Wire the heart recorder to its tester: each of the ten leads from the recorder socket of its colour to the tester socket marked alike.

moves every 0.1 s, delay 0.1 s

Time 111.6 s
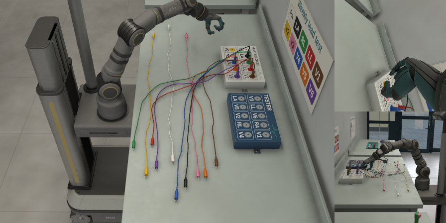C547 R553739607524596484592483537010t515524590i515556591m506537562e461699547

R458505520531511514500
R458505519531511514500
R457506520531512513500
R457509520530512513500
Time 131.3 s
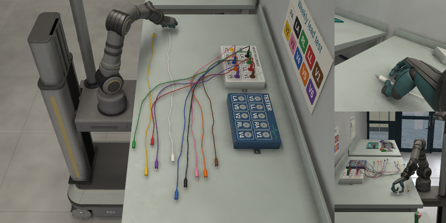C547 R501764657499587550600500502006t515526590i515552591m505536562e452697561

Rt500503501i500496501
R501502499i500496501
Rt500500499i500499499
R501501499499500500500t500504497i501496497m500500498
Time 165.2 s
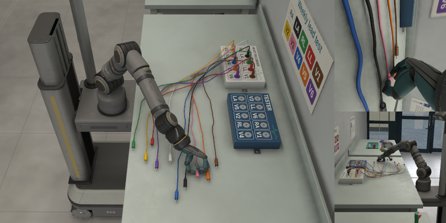C547 R526766427502576435600500503003t514528590i515550591m505536562e463705519

Ri501493497
Rt501507497i501492497m500500497
R500495500
R500484500t501508497m500500497
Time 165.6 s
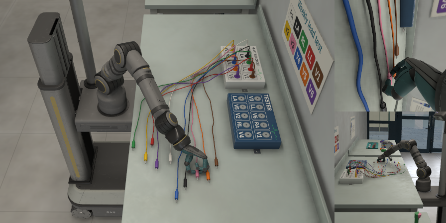C547 R526766427502576435600500503002t515528589i515549591m505536558e463705519

R502473503501500500500
R506464508504501499500t501506498i501494498m500500497
R515463519510503497500t500503499i500497499
R525467531517506494500
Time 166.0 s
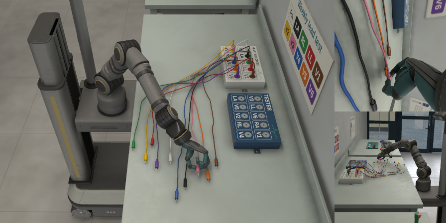C547 R528756429502578438600499502002t515528590i515549591m505536555e463704522

R534474543524509492500m500501499
R539480550528510491500i501497498
R541483553530511490500
R541485554530511490500t501504498i501496498
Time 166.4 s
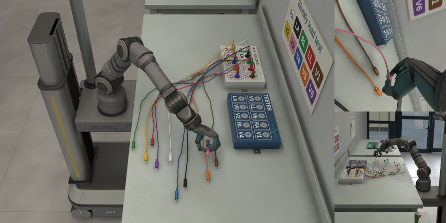C547 R539749444505592461599491490003t514528590i516549591m505537554e466704526

R541486554530511490500t501505498i501495498
R541486553531511489500t501506497i501494497m500500499
R541486553531510489500t501507497
R540486553531510489500i501493496
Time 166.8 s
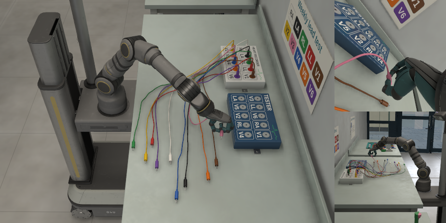C547 R552745462513599493596486474003t515528590i516549591m505537553e469704528

R540487554530510490500t501509496i501492496
R540487554530511490500
R541488554531511490500i502491496
R540488554531511489500
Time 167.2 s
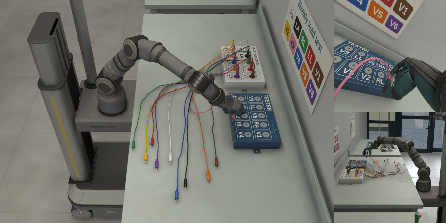C547 R566741481524594523590487459002t515528590i516549592m505537553e471705531

R539490552530510489500
R538494550529510490500
R536501543526509491500
R533510535523508492500
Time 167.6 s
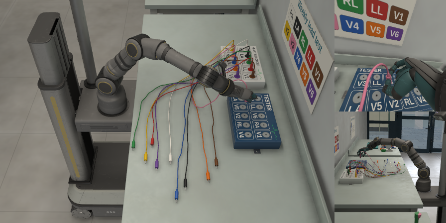C547 R578738498538579548584493446002t514528590i518548592m505537553e473706533

R528516525519507493500
R521518516515505495500t502508497i499493495m500501500
R515517510510504496500t501505499i498495497
R510512505507502498500t502504499i499496498
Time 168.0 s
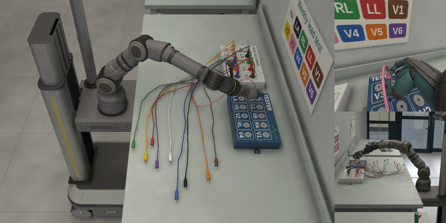C547 R587743506546565560579499439003t514528591i516548592m505538553e476708533

R506508503
R503504501502501499500
hold
hold
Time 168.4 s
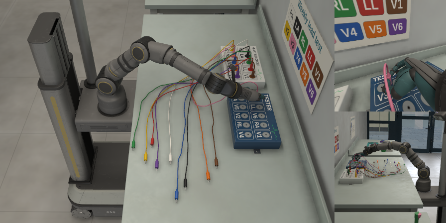C547 R588745507548563561579500438003t515528591i516548592m505538553e477709533

hold
hold
hold
hold
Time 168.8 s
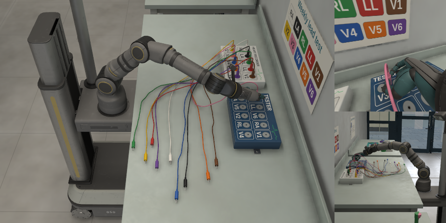C547 R588745507548563561579500438003t515528591i516548592m505538553e477709533

R505501506498500501500
R510502513497500501500
R513503517496500502500
R511504515497500501500
